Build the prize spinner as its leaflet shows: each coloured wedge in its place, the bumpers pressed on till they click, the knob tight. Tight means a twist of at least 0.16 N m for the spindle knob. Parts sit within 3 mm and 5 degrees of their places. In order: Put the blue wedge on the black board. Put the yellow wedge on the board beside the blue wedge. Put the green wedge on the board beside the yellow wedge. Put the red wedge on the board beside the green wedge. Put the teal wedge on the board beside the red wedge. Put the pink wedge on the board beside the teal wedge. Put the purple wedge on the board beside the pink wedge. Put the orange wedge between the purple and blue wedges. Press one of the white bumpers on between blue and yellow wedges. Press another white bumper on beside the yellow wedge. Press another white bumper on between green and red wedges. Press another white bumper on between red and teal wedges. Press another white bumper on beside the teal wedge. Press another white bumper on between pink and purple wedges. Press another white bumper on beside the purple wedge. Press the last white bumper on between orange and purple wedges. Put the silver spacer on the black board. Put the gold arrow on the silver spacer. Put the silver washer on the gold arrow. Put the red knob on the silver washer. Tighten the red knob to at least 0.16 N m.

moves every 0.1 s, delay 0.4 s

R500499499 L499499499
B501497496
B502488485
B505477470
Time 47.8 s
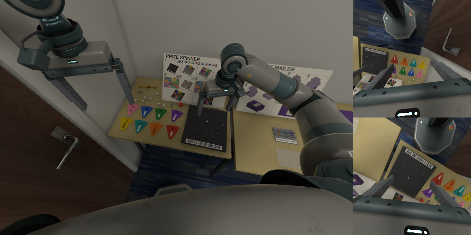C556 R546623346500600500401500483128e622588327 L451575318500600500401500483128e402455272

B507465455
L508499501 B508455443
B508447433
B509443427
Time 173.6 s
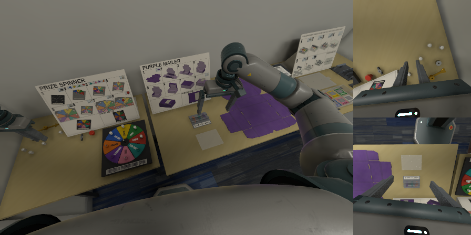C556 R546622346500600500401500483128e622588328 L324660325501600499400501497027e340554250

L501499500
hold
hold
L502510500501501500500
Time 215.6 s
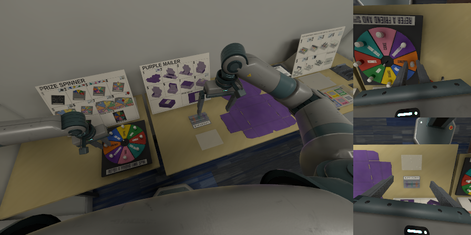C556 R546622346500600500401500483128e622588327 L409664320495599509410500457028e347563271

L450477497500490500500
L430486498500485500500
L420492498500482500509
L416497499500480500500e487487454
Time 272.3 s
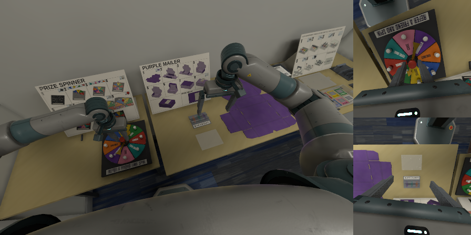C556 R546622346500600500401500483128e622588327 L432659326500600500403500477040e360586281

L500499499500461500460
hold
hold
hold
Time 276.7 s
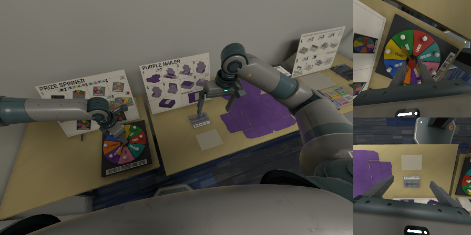C556 R546622346500600500401500483128e622588327 L432660326500600500578500437040e360560294

L500499499501428500500
L500499499500428501500e499515494
L501500499500428500500
L501500499500428500500
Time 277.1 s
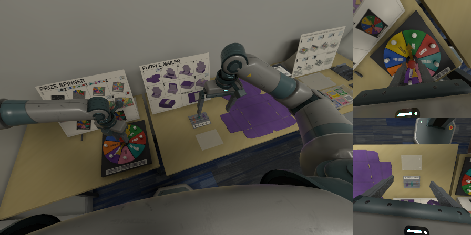C556 R546622346500600500401500483128e622588327 L432660326500600499600500492040e360564292

L501500499500428500500e500514494
L500499499500427500500
L500499499500427501500
L500499499500427501500
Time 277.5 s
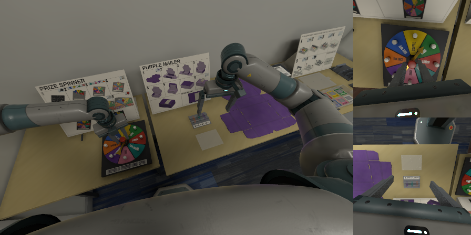C556 R546622346500600500401500483128e622588327 L432660326500600499574500567040e359569289

L500499499500428501500
L500499499500428500500e501514493
L500500499500428500500
L500500499500428500500
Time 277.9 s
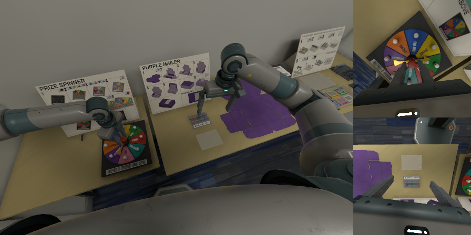C556 R546622346500600500401500483128e622588327 L432660326500600499501501600040e359574287

L500500499500428500500
L500499499500428500500e502514494
L500499499500428500500
L500499500500427500500
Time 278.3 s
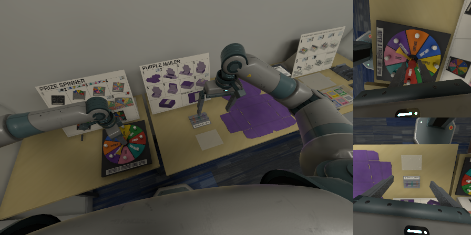C556 R546623346500600500401500483128e622588327 L432660326501600499435501576040e359578285

L500500499500427500500
L501499499500433500500
L500499499500453501500
L500499499500475501482
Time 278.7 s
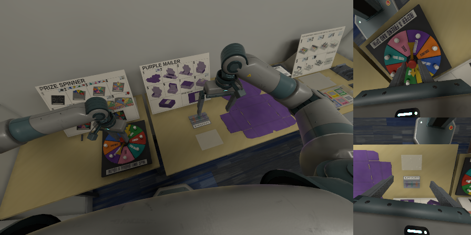C556 R546623346500600500401500483128e622588327 L432660326501600500400501505040e359583282

hold
hold
L501500499
L501500499500505500500
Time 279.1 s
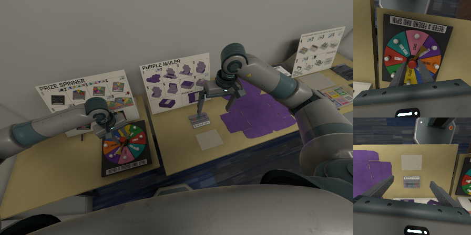C556 R546622346500600500401500483128e622588327 L432660326500600500419500441040e361588280

L501500499500525500493e499492505
L501500499500547500504
L501500499500563500500
L501500499500570500500
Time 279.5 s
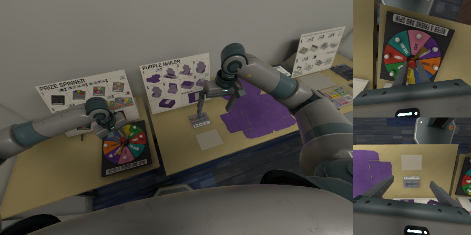C556 R546622346500600500401500483128e622588327 L432660327500600500422500438028e361589280

L501500499500572500500
L501500499500573500500e498483509
L501500499500573499500
L501500499500573500500
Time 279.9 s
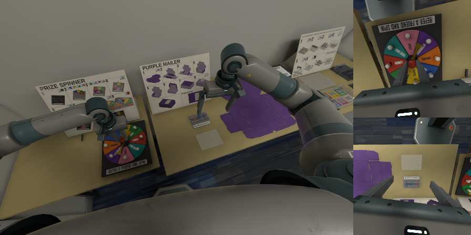C556 R546623346500600500401500483128e622588327 L432660327500600500402500483028e360586281

L501500499500572500500
L501500499500572500500
L501500499500572500500e500483510
L501500499500573500500
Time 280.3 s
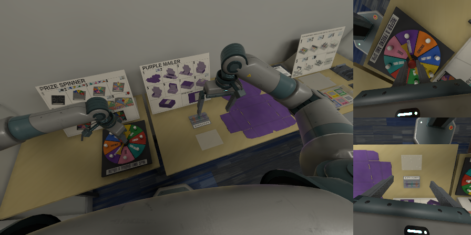C556 R546623346500600500401500483128e622588327 L432660327500600500420500560028e359581284

L501500499500573500500
L501500499500573500500
L501500499500572500500
L501500499500572500500
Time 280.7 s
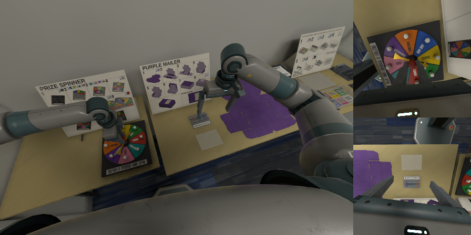C556 R546623346500600500401500483128e622588327 L432660327500600500489500599028e359576286

L501500499500572500500
L501500499499573500500e502483510
L501500499499573500500
L501500499500573500500
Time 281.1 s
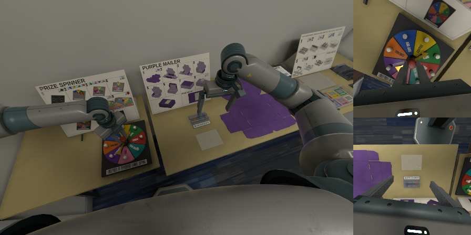C556 R546622346500600500401500483128e622588327 L432660327500600500565500576028e359570289

L501500499500572500500
L501500499500567500500
L500500499500548500500
L501500499500527500500
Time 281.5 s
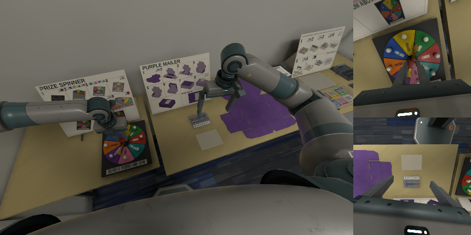C556 R546622346500600500401500483128e622588327 L432660327499600500600501505028e360565292

hold
L501500499500504500500
hold
hold
